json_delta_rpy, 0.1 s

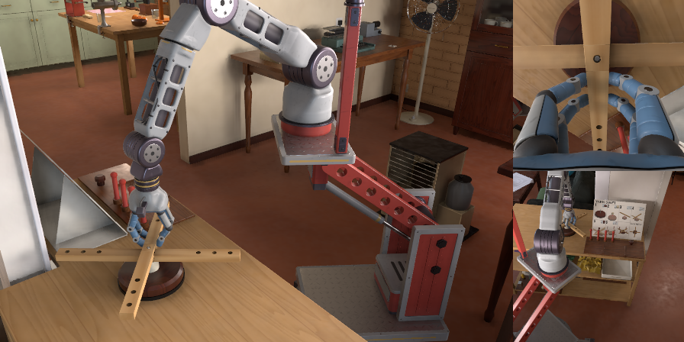R 676 369 834, 1 2 -100, 100 -5 1, 24, tips 19 -20 146, 18 19 146, -18 19 146, -18 -20 146. Base. Camera 471 1413 1548, -6 -89 -45, -100 6 1

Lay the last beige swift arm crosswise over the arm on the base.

{"arm": {"position": {"x": -0.2, "y": -0.4, "z": -1.7}, "grip": 0.07}}
